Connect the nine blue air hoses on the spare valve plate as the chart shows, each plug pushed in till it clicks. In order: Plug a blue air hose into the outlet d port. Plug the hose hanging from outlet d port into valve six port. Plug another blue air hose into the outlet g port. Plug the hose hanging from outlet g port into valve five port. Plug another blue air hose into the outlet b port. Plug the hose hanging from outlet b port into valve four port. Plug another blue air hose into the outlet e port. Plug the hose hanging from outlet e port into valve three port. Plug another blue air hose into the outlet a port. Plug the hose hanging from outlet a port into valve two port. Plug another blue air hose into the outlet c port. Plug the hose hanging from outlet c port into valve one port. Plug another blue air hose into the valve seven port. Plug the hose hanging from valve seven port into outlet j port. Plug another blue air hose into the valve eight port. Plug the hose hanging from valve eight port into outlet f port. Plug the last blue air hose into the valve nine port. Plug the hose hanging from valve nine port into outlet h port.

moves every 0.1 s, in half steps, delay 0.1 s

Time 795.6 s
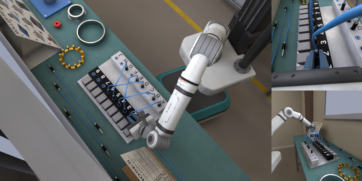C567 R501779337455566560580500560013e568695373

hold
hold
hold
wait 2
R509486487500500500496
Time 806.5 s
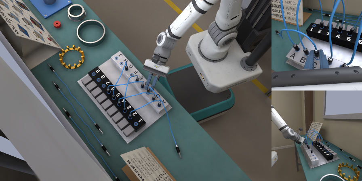C567 R522774367470560426408502539013e593665433

hold
R500510502
R500520502
R500528502
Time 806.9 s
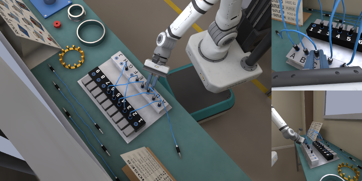C567 R522774367470560426408502539013e592665433

R500528502
R500530502
R500530500
R500522500
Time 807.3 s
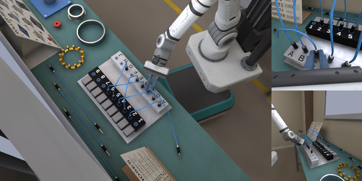C567 R522778367469559426408501539013e588666431

hold
R500508502
R500498502
R500496502
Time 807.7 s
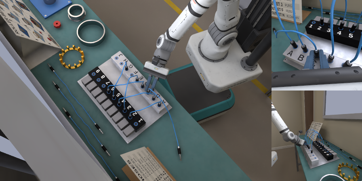C567 R522779367469559425408501539013e587667431

hold
hold
hold
hold
R500496502500500500514
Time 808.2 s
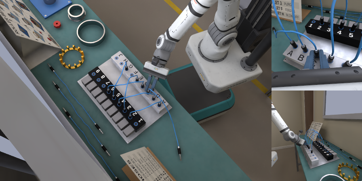C567 R522779367470561427408502539013e588667431

R500496502500500500512
hold
hold
hold
hold
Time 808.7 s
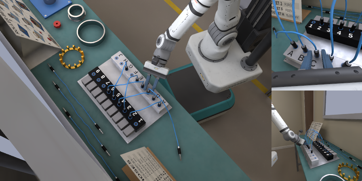C567 R522778367470561427408502539025e589666431

hold
hold
R508490515
R517478527501502496500
R535470524499512480500
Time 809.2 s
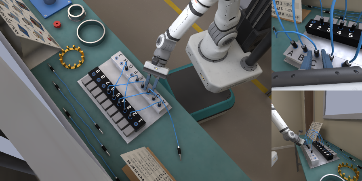C567 R523778368470561427408502539025e590666432

R550474510500524459500
R556484492500534444500
R551492483501542438500
R548498476500548434500
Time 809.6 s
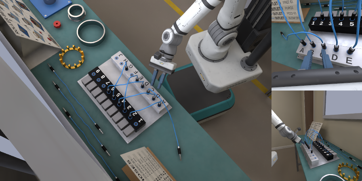C567 R532773370475568431418523552025e602664437

R545500474500552434500
R543500473498556435500
R540500471498558435500
R539500467498562433500
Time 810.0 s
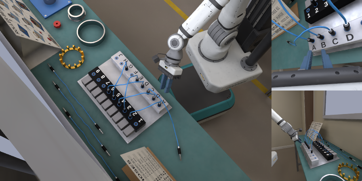C567 R541773365484577438459552575025e607663438

R536500464498564433500
R535500460496566435500
R533500459494566435500
R531498457494566435500
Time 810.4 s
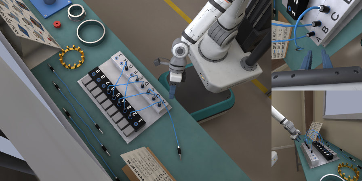C567 R548773358494581442521558579025e606663436

R528500454494566434500
R524500449494564434500
R523500445494562434500
R521500435496560433500
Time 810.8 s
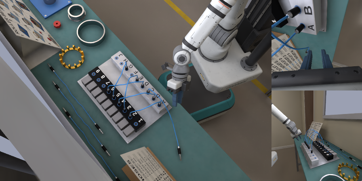C567 R554773348503580439576537553025e603664432

R518502423496554435500
R508508399497536455500
R497512379
R489522375
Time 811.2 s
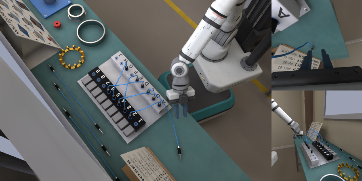C567 R557774332512575435598501520025e595666422

R488532387
R493538421498500500500
R499538453
R500524482
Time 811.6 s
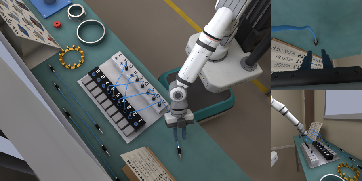C567 R556780310513575435598499518025e587673405

R499510494
hold
R500500502
hold
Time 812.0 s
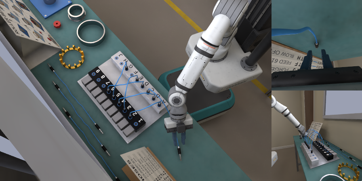C567 R556783308513574434598500518025e586675402

R503512495500504500500
R505526486500506500500
R507540478500506502500
R506542474499506502500
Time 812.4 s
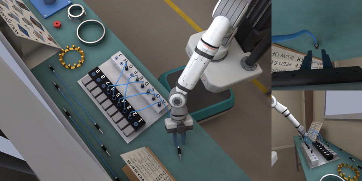C567 R556786306511574434599500516025e586676400

R505534478
R502524483
R500510492
R501504496
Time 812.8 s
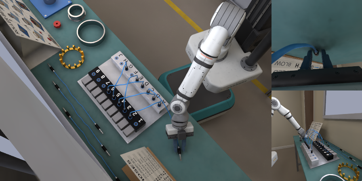C567 R557793302509574434599501514025e584680394

R501502498500500500475
hold
hold
R498502499500500500500
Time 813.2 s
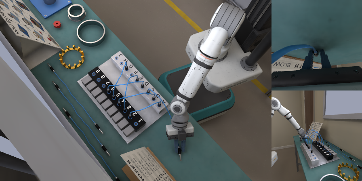C567 R557793302509574434599501514015e584680394

R498502499
hold
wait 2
R497486505
R497464511
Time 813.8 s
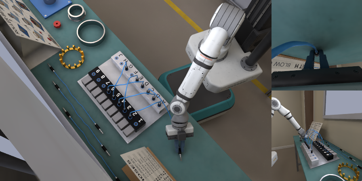C567 R557793302509574434599500514013e584680394

R492430516
R486406520
R472390521
R462388522502498501500
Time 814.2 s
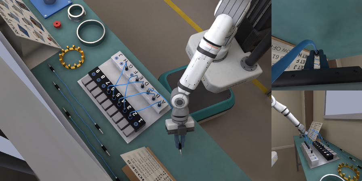C567 R555778305509574433599501514013e587675402

R451416525516492515500
R445450528533486531500
R438476532544478543500
R435490535551472549500
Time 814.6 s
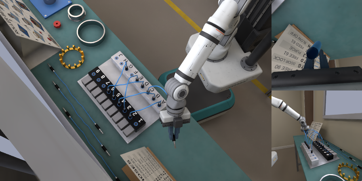C567 R545763310502584445597512522013e591671410

R429498536556466550500
R428502534558460551500
R429502536560456549500
R429502536561454547500
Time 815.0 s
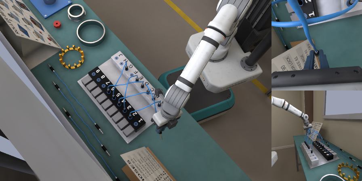C567 R530762318481596478580528553013e589673405

R429502536563456544500
R431504536565460544500
R432508533564466540500
R437514530563472536500
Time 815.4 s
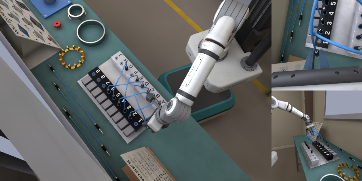C567 R515762325454588509551518584013e587677397

R456526521548480525500
R480536511526490514500
R495530505510496506500
hold
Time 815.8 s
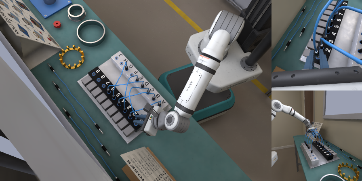C567 R508767329439575526540501592013e584684388

R502504500502498500500
hold
hold
R500508500
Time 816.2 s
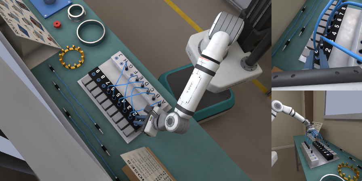C567 R508768329439575526539500592013e584684388

R502516500
R502518500
R502512500
R500510500
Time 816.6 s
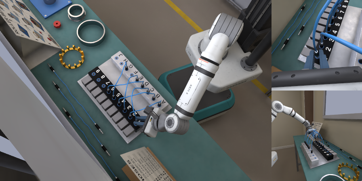C567 R508771329439575526539500592013e583684387

R500514500
R500516500
R500516500
R502512500
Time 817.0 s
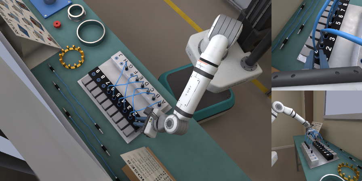C567 R508773329439574526539500592013e583685386

hold
hold
hold
R502510500
R502520501
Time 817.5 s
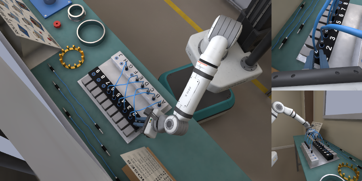C567 R508774329438574526539500592013e583686385

R502528500
R502528500
R500532500
R500534500
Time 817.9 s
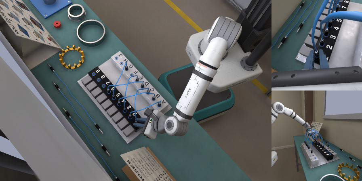C567 R508777329438574526539500592013e582687384

hold
hold
R502510501
R500500502
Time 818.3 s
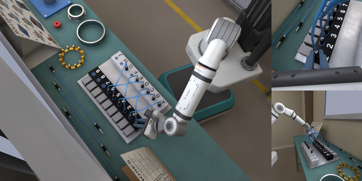C567 R508779329438574526539500592013e582687383

R502498501
hold
R502498501
hold
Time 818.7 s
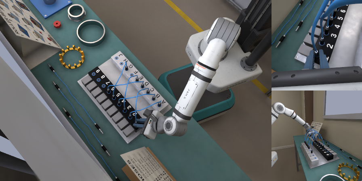C567 R508779329439574526539500592013e582687384

R502498501502500500515
R502498501502500500512
hold
hold
hold
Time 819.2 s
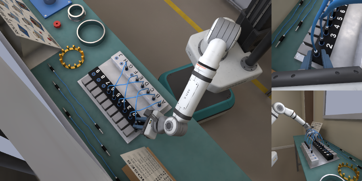C567 R508779329439574526539499592025e582687384

hold
hold
hold
R498500499
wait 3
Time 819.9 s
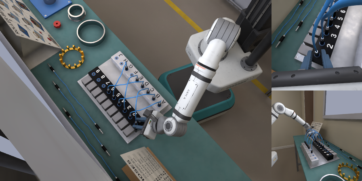C567 R508779329439574527539499592025e582687384

R513484495500500500503
R523466486
R519440470506492492500
R501426456514482480500
